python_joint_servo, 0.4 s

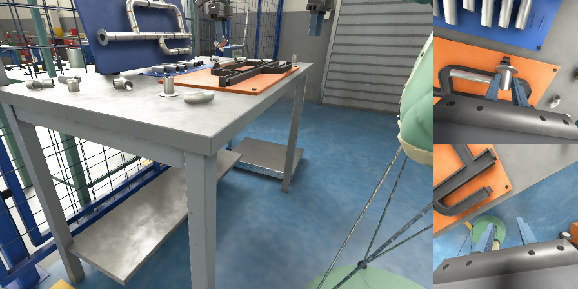R joints 136 86 -123 134 -80 97 52, 502 -450 942, 0 0 -100, -9 -100 0, 46. L joints 111 -4 -113 69 123 -78 74, 805 -268 917, -9 -1 -100, 18 -98 0, 24. Torso joints 504. Camera 182 568 943, 55 -72 -43, -79 -61 1
right.servo_j([2.375, 1.509, -2.152, 2.332, -1.392, 1.700, 0.909])
right.gripper.move(0.046)
left.servo_j([1.931, -0.067, -1.966, 1.201, 2.152, -1.356, 1.295])
left.gripper.move(0.024)
torso.move(0.504)

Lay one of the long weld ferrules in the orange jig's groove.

right.servo_j([2.374, 1.507, -2.153, 2.330, -1.392, 1.699, 0.909])
left.servo_j([2.130, -0.128, -2.153, 1.508, 1.734, -1.057, 1.719])
left.gripper.move(0.000)
